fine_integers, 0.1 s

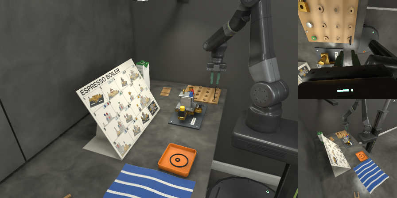R 359 -228 145, -4 15 -99, -96 -27 -1, 24. Base. Camera 83 992 664, 47 -75 -46, -86 -51 -4
35922,-22821,14522,-24192,18342,1837,2352,0,0,0

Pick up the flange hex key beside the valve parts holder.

35176,-24680,13012,-22966,19813,1888,2352,-1,-4,0
